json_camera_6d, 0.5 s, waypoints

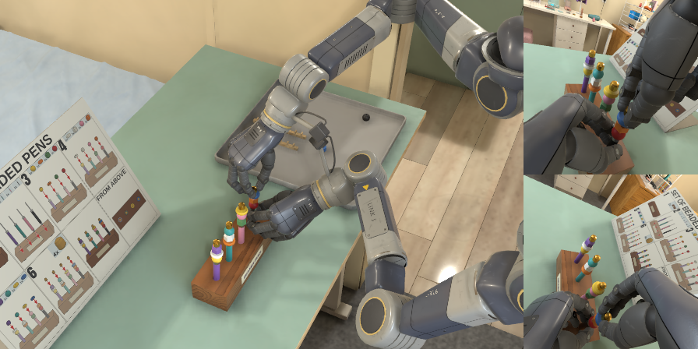R -15 25 1343, 1 71 70, -88 35 -34, 7, tips 14 35 125, 24 54 126, 6 59 126, -10 40 66, -21 39 59. L -16 75 1392, -69 11 72, 54 -59 60, 5, tips 15 -37 124, 21 -55 125, 4 -58 125, -12 -52 122, -27 -53 109. Base. Camera 1111, 0 -72 -70
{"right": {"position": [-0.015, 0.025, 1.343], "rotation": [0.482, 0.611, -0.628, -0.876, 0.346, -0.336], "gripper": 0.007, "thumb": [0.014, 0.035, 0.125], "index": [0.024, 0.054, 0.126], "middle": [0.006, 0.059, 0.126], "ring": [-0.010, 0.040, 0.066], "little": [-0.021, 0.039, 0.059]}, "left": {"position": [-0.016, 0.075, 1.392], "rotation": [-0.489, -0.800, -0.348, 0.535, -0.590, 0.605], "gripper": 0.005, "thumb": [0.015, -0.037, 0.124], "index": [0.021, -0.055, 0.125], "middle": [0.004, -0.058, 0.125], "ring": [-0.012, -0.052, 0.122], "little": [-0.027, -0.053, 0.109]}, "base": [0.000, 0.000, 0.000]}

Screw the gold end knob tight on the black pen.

{"right": {"position": [-0.015, 0.026, 1.343], "rotation": [-0.334, 0.656, -0.677, -0.943, -0.225, 0.247], "gripper": 0.000, "thumb": [0.016, 0.040, 0.123], "index": [0.023, 0.053, 0.125], "middle": [0.006, 0.055, 0.124], "ring": [-0.010, 0.041, 0.061], "little": [-0.021, 0.039, 0.056]}, "left": {"position": [-0.016, 0.076, 1.391], "rotation": [-0.486, -0.798, -0.356, 0.536, -0.594, 0.600], "gripper": 0.000, "thumb": [0.018, -0.054, 0.118], "index": [0.020, -0.047, 0.122], "middle": [0.005, -0.050, 0.122], "ring": [-0.012, -0.052, 0.122], "little": [-0.027, -0.052, 0.109]}, "base": [0.000, 0.000, 0.000]}
